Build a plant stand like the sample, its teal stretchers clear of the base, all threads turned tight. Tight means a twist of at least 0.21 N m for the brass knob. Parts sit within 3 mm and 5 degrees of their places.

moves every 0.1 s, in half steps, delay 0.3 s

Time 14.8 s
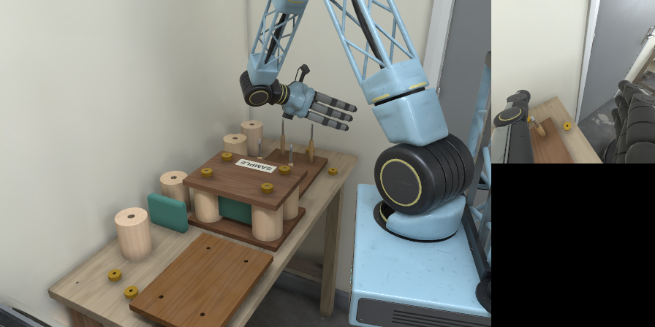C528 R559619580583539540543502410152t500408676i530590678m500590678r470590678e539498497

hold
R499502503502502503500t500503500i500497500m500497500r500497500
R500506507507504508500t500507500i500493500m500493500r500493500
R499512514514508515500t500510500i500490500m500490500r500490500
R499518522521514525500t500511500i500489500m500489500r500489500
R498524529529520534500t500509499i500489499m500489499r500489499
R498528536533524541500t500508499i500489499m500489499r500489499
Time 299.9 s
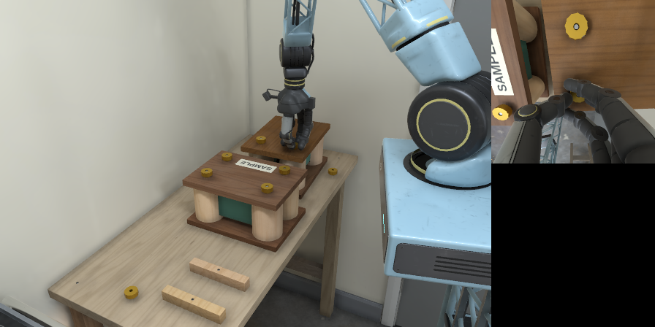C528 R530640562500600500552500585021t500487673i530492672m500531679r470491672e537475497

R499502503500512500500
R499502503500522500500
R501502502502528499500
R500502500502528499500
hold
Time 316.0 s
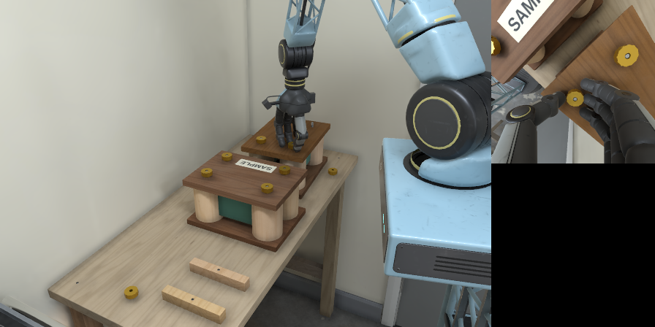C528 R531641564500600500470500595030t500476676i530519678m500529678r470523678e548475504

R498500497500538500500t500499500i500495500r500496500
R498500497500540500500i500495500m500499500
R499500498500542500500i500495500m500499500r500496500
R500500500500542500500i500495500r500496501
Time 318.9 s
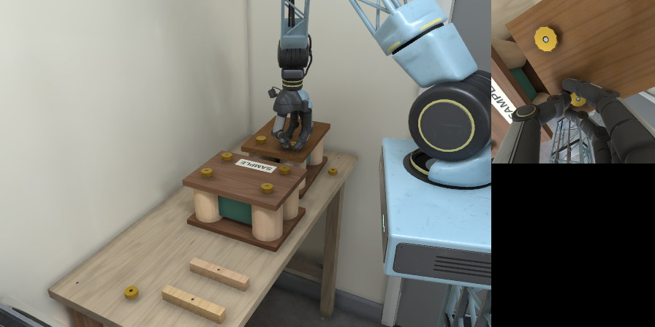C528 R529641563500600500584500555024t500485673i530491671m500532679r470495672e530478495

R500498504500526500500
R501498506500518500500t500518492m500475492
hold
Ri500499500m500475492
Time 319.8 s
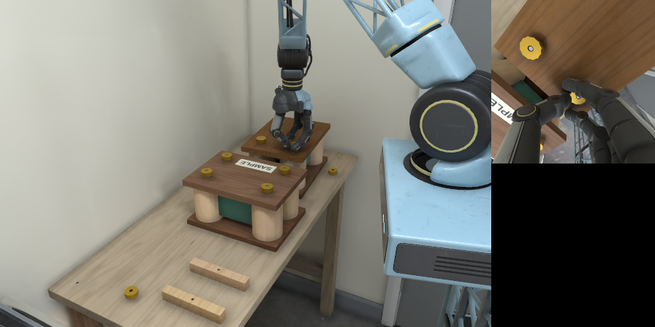C528 R529641563500600500594500535023t500485674i530490671m500531679r470495672e526480493

R502498503502528499500
R502498503501520502500
hold
R502498503500502500500
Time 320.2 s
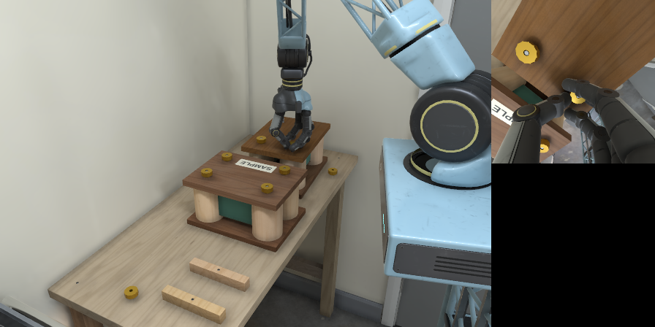C528 R529641563500600500598500519022t500485674i530490671m500531679r470494672e524480492

hold
hold
R501498502500512500500
R501498502500524500500
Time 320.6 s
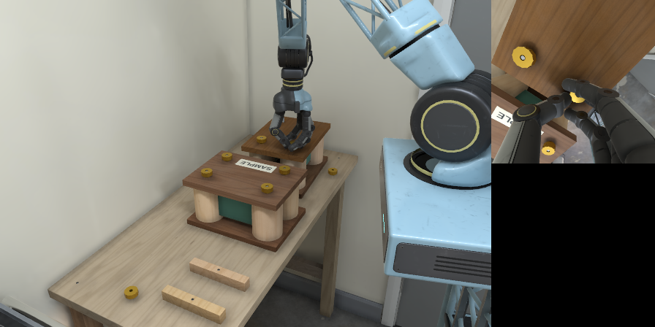C528 R529641563500600500599500515022t500486674i530490671m500531679r470494672e524481492

R501498502500530500500
R501498502501528502500
R502498503501518502500t500517493m500475491
Ri500499500m500475491r500499500
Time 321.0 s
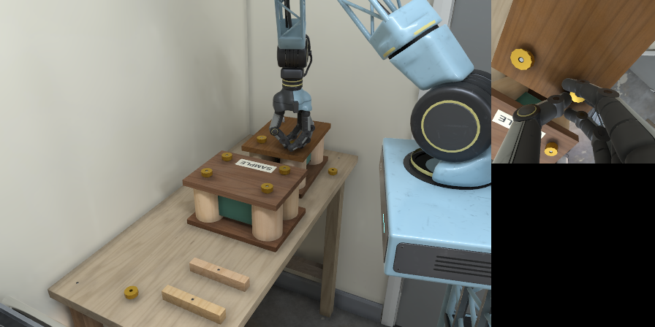C528 R529641563500600500600500503020t500486673i530490671m500530679r470494672e522482491

hold
hold
R503498505502510499500t500517492r500499500
R502498503502522499500
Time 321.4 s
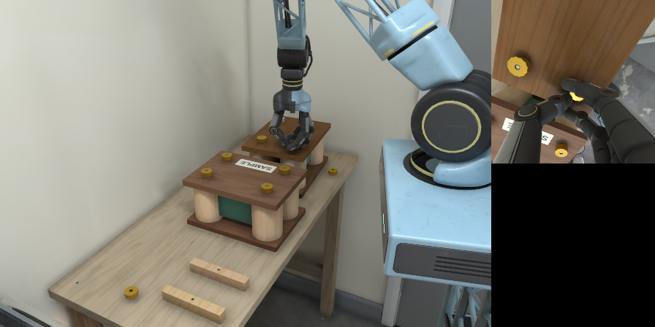C528 R528641563499600500600501495017t500487674i530489671m500528678r470494672e522482491

R502498503502528499500
R503498505500526500500r500499500
R505498504500518500500t500517492m500477492
hold
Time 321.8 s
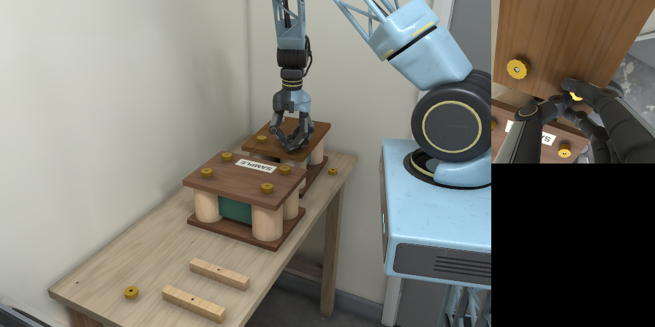C528 R528641563499600500598501483015t500487674i530488671m500526678r470493672e520482489

hold
R505498504502510499500
R503498505502522499500
R503498505500528500500
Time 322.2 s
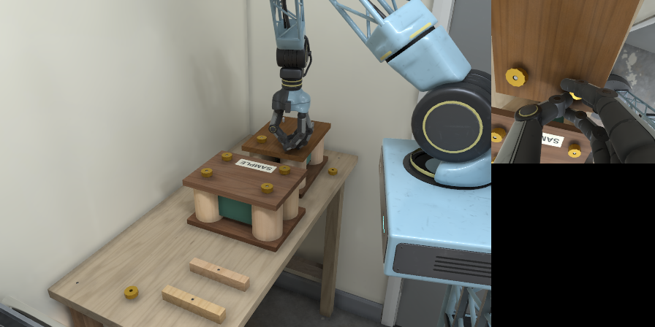C528 R528640563499600500597501475014t500487674i530488671m500525678r470492672e519483489

R503498505500528500500i500502501m500478492r500499500
R505498504500518500500
Rt500517492m500478492
Rt500520489m500484496
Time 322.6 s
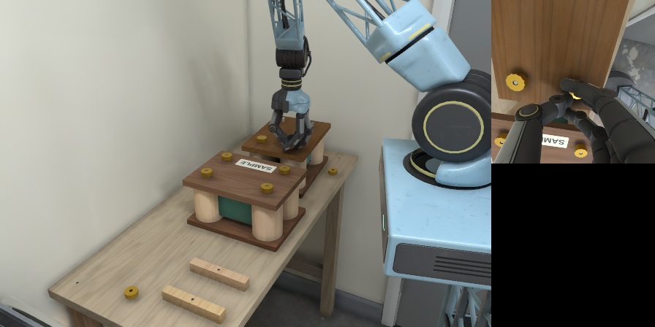C528 R528640563499600500592501462013t500488674i530487670m500525678r470492672e516484488

hold
Ri500503502m500486496
R508500507501500497500t500503497i500513504m500494497r500511503
Rt500478504i500529507m500510500r500533506
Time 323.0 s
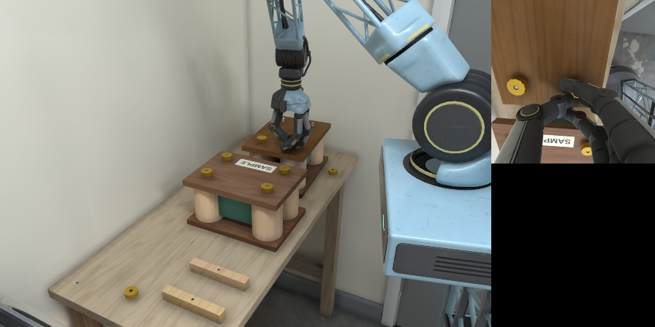C528 R527640563499600500590501457006t500492673i530487670m500521678r470491672e516484487

Rt500464506i500546508m500519501r500539506
R510498506t500462507i500546509m500521501r500540504
R510496501t500470504i500547509m500519500
R505492497t500485501i500541507m500508500r500515500
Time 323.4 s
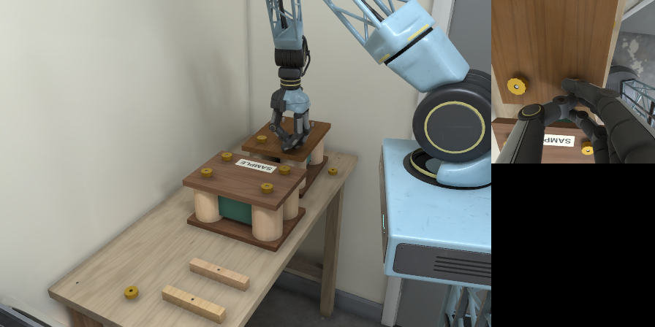C528 R527640563499600500590500457009t500491670i530492669m500524677r470508676e515484487

R498480492498496501500i500540505m500502500
R489468485498488501500i500522501m500498500
R474464471500474500500i500501500
R461472458500462500500i500492500
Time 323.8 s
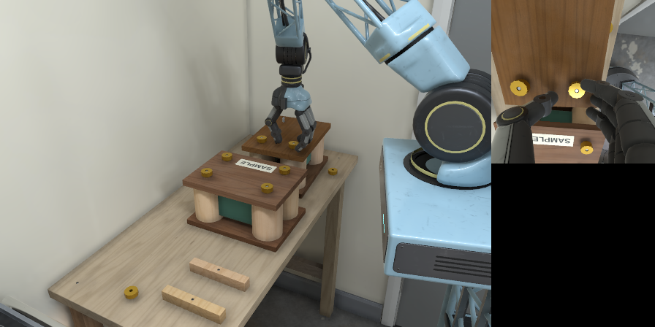C528 R528637563500600500590500457063t500457676i530544678m500543678r470541679e516483485

R450484446500448500500i500490500
R446494439500440500500
R443500434498438501500
R440500433498438501500
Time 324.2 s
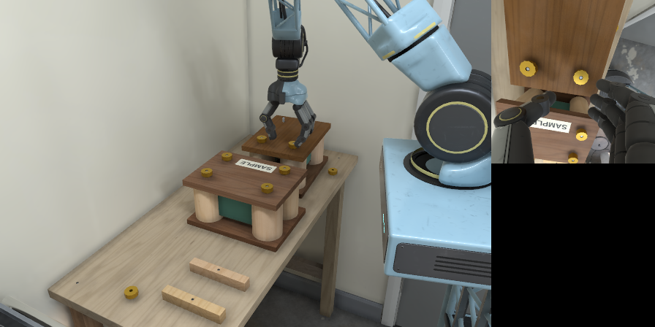C528 R522632557499600501597501476062t500456676i530546678m500542678r470542678e519476478

R442502432498438501500
R440500433500438500500
R442500432500438500500
R441500435500438500500
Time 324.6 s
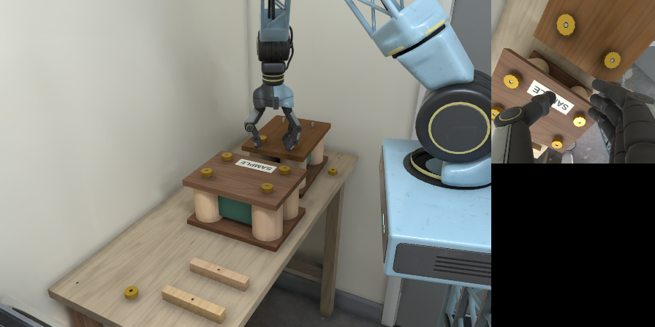C528 R511631543499600500598501520062t500456676i530542678m500542678r470542678e522471471

R441500435498438501500
R440500433498438501500
R440500433499438503500
R442500432499438503500
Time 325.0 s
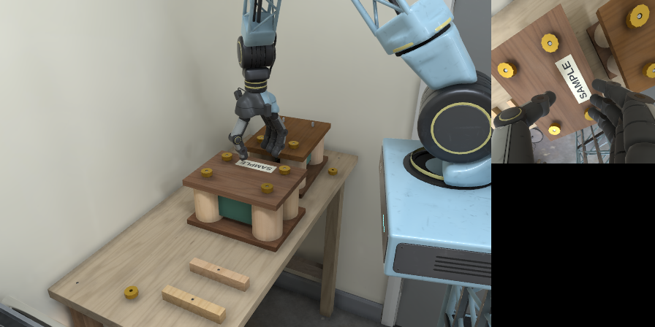C528 R497631528500600500576500565062t500456676i530542678m500542678r470542678e522469465

R442500432498438501500
R440500433500438500500
R440500433500438500500
R441498435499438503500
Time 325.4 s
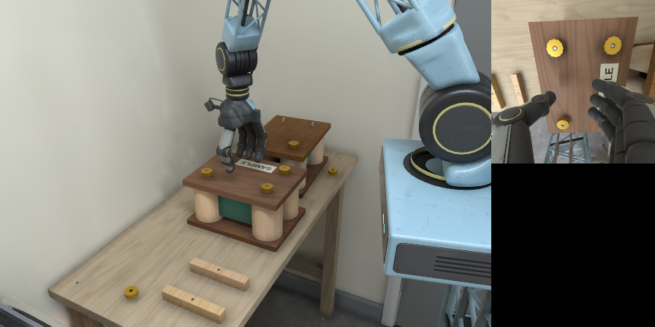C528 R487631515499600500545501589062t500456676i530542678m500542678r470542678e523467460

R441498435499438503500
R441500435498438501500
R440502433500438500500
R440502433500438500500
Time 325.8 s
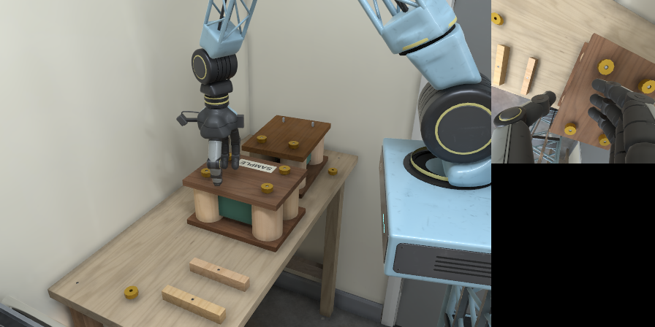C528 R474631502499600500502500600062t500456676i530542678m500542678r470542678e522467456

R441508435501438502500
R443518434499438503500
R440534433498436501500
R440548433500438500500
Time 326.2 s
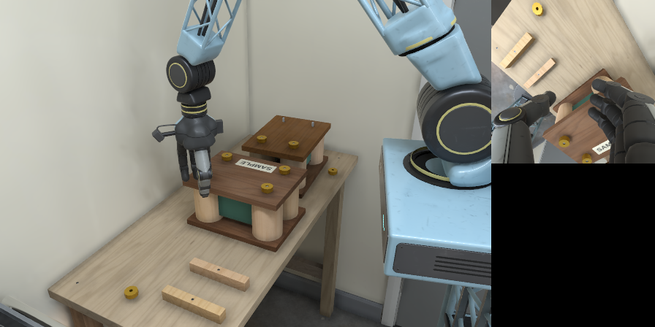C528 R462632488499600500459500591062t500456676i530542678m500542678r470542678e519468453

R440562433501438502500
R441568435501438502500
R441570435499438503500
R441570435499438503500
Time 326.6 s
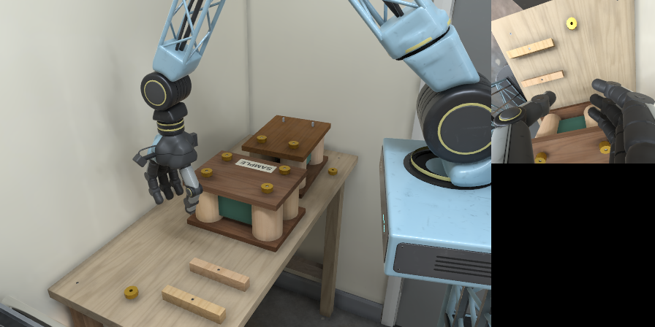C528 R450639474499600500423499564062t500456676i530542678m500542678r470542678e509475452

R442570432501438502500
R443568434501438502500
R447564441501444502500
R455554450499452503500
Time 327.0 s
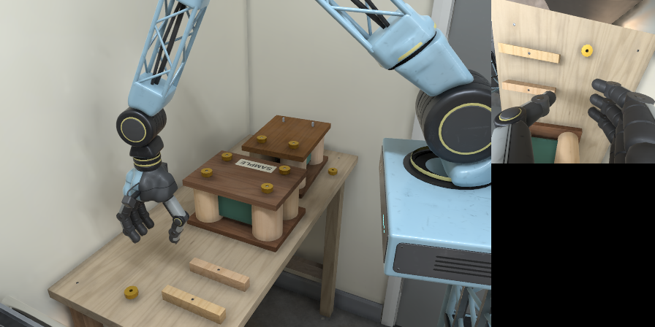C528 R438654460498600500403499524062t500456676i530542678m500542678r470542678e497488451

R467538464499466503500
R480524477499478503500
R492510491
R498502497500498500500
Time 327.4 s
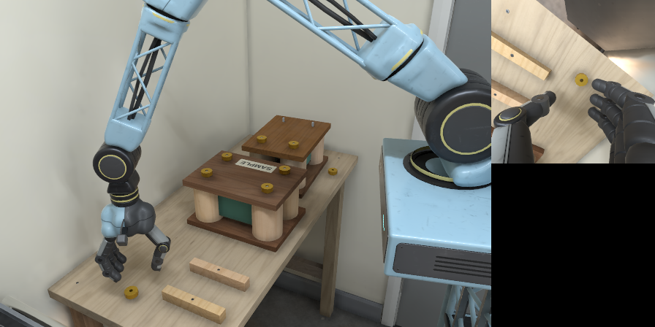C528 R427667447498600500401498484062t500456676i530542678m500542678r470542678e488499449

R500498500
R500500500500500500500
Rt500502500i500498500m500498500r500498500
R500504500t500506500i500495500m500495500r500494500
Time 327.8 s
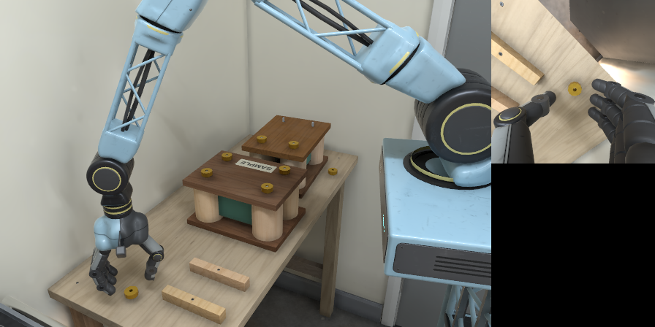C528 R426668446498600500402498480062t500456676i530542678m500542678r470542678e487500449

R500508500t500509500i500492500m500491500r500491500
R497516499t500511500i500489500m500489500r500489500
R497524499t500512500i500488500m500488500r500488500
R497530499t500513500i500488500m500488500r500488500
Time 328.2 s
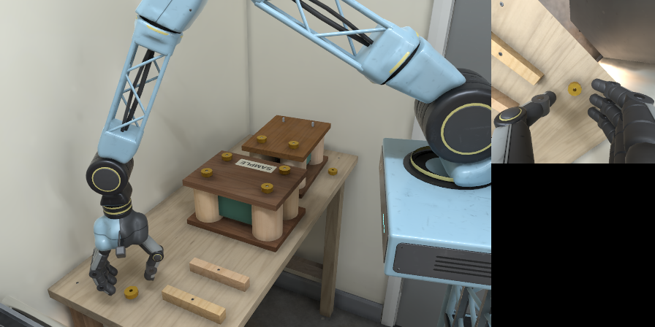C528 R426669446498600499402498480055t500460676i530538678m500538678r470537679e487501449

R497532499t500513500i500488500m500488500r500488500
R497528499t500504499i500498500m500498500r500497499
R500524500t500513496i500493498m500493498r500492498
R503518501t500501500i500498500m500499500r500497500
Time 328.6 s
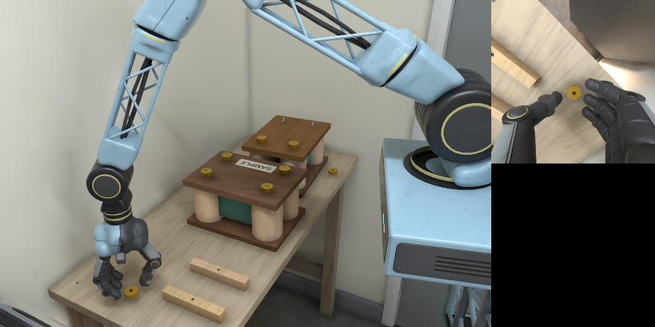C528 R425674446498600499402498480031t500471676i530526678m500526678r470525679e484505449

R500516500t500503499m500496499r500498499
R500514500t500503500m500494499
R500510500t500506498i500499499m500493498r500499499
Rt500507498i500498499
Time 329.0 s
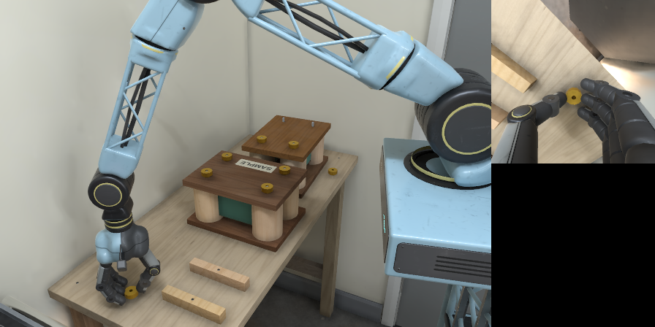C528 R425677446498600499402498480025t500476675i530520677m500525679r470519678e482507448

Rt500508498r500498500
Rt500508498m500492498
Rt500509498i500498500
hold
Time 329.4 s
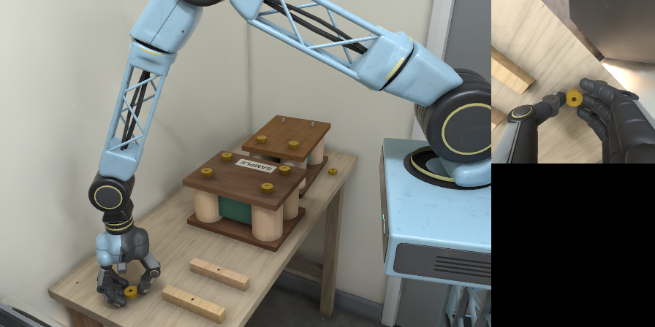C528 R425678446498600499402498480025t500477675i530519677m500525678r470518677e482508448

Rt500510497m500491498r500498500
Rt500511496i500498499m500489497r500497499
Rt500511496i500498499
Rt500512496i500497499m500488497r500498499
Rt500513496r500498500
R500502500m500487497r500498500
R500496500t500514495i500498499
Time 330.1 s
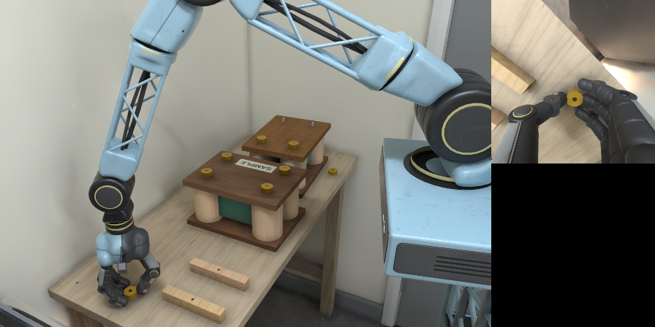C528 R425678446498600499402498480024t500478675i530515676m500526678r470514676e482508448

R500486500r500498499
R500466504t500512496m500485496
R505446513500498500500t500509497i500500501m500485496r500499500
R517434529500492500500t500507498i500501501m500486496r500501501
R527430547500488500500t500506498i500502501r500502501
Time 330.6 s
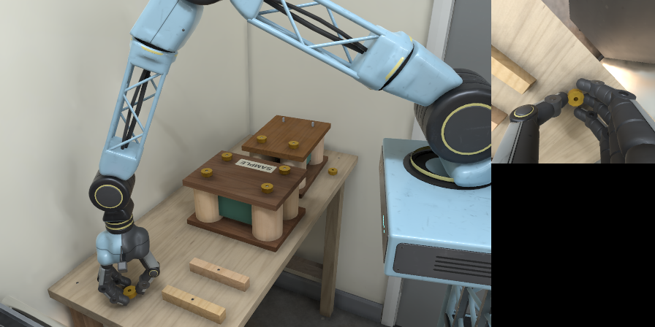C528 R425675446498600500402498480024t500481675i530513675m500528680r470512676e484506449

R537430564499486498500t500504499m500487497r500503501
R544432576499482498500t500503499i500502501m500488497
R547434584499480498500i500502501r500503501
R547434584500480500500t500503499i500502501m500489497
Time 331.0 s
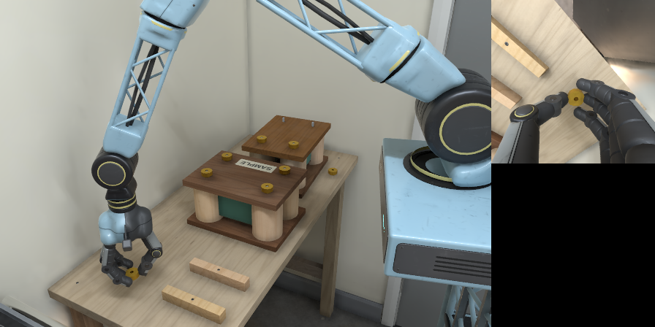C528 R430662455497600500404497473024t500480675i530515676m500528680r470513676e493494455

R547434584499482498500t500503499i500502500m500490497
R547434581499482498500
R547436584499482498500m500490497
R547436584500480500500t500505498m500489496
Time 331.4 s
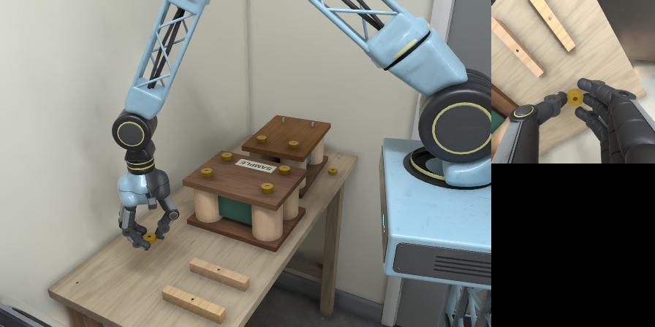C528 R438650470497600499408497461025t500478676i530516677m500527680r470516677e506483468

R547438584500480500500t500507498i500499500r500499500
R548442586499480498500t500508498m500488497
R550456589499480498500t500509497i500498499r500498499
R552470593499480498500
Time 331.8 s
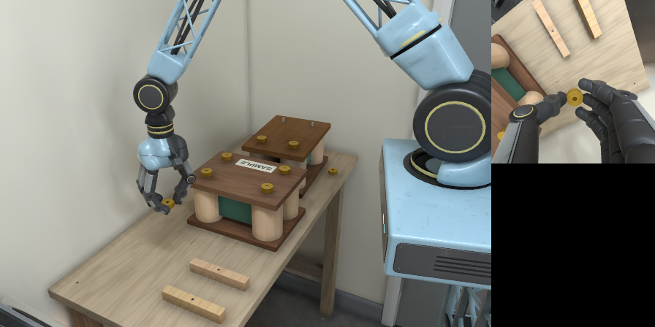C528 R448637487498600499414497449025t500477676i530517677m500526679r470516677e521475478

R555486595499478498500t500507498i500499500m500489497r500499500
R555494598500478500500r500501500
R557498601500476500500t500506498i500501500
R557498601502476499500t500505498i500501500
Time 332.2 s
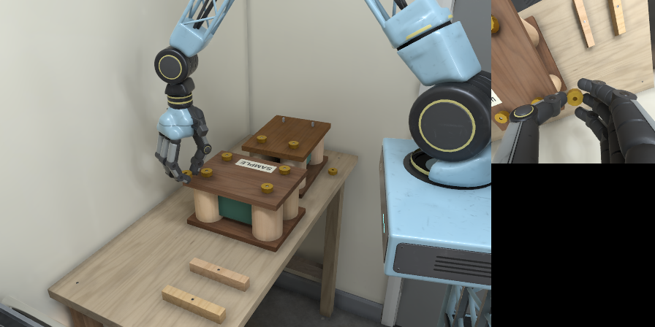C528 R458628506498600498422498437025t500478676i530516676m500526680r470514676e533472488

R557500601502478499500
R557502598500478500500
R557500598500478500500t500506498m500488496
R557498601500476500500t500507498
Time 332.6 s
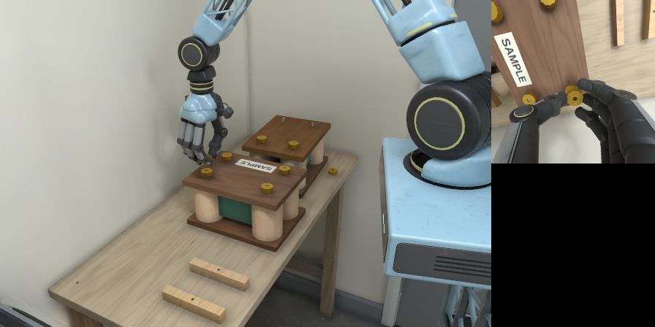C528 R471628529499600499436498423025t500478676i530516677m500526680r470515677e543473498

R557500601500476500500t500508498i500499500r500499500
R557502601500476500500m500488496
R557500601500478500500
R557500598500478500500m500489496
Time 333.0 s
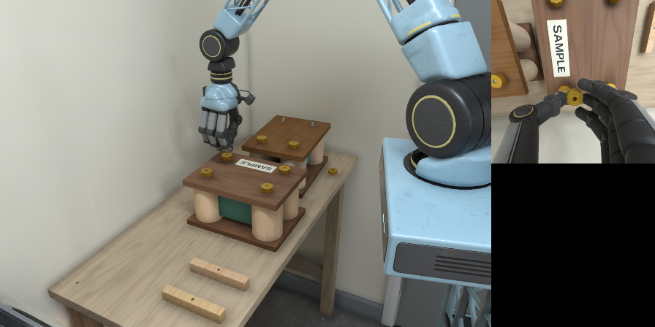C528 R483628550499600498450498414025t500477676i530516677m500526679r470515677e553477509

R556500599500478500500t500506498i500501501m500489497
R557500598500476500500m500490497r500501500
R557500601503476501500t500505498
R557500601503476501500t500504499i500501500r500502501
